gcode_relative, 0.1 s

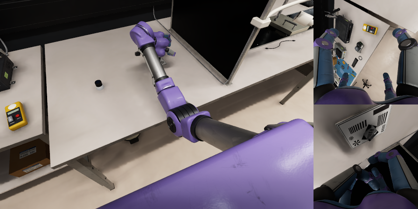R 792 -371 81, 38 -62 -69, 38 -58 72, 0, tips 0 34 120, 25 -1 167, 0 42 179, -25 0 167. L 473 417 361, 53 20 -82, -18 -92 -34, 195, tips 0 110 179, 110 0 179, 0 -110 179, -110 0 179. Camera 89 -28 601, 56 -23 -80, -38 -93 0

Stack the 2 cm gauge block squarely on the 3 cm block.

T1 G91 G1 X12.8 Y9.3 Z-1.6 A-0.2 B-0.1 C0.7 S0.0
